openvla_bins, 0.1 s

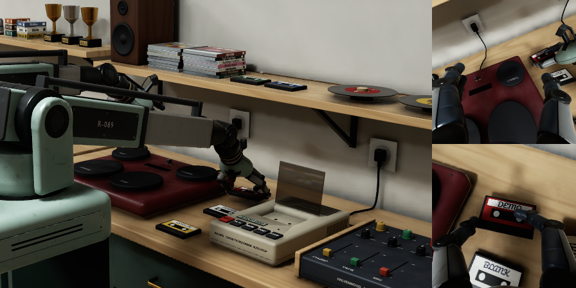R 82 127 1979, 27 62 73, 93 4 -38, 77, tips 0 -53 146, 12 25 145, -12 59 146. L -131 -63 1980, 64 44 63, 44 46 -77, 126, tips 0 75 145, 12 -74 147, -12 -74 147. Camera 651, 2 -97 -25

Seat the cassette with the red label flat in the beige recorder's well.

128 128 128 128 128 128 134 128 125 128 128 130 128 128 131 128 128 128 128 128 128 128 255 128 128 128 128 128 128 128 128 128
